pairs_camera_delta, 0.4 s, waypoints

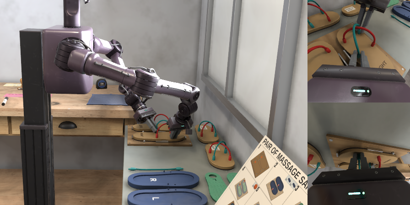R 96 159 1765, -26 66 71, -91 8 -41, 10. L 10 135 1835, 57 75 -33, -65 17 -75, 11. Base. Camera 657, 4 -96 -26

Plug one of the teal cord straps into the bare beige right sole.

R: position x=+0 y=+0 z=+0 rotation rx=+0.0 ry=+0.0 rz=-0.4 grip=+22 | L: position x=-1 y=+1 z=+0 rotation rx=+0.0 ry=+0.0 rz=+0.1 grip=+33
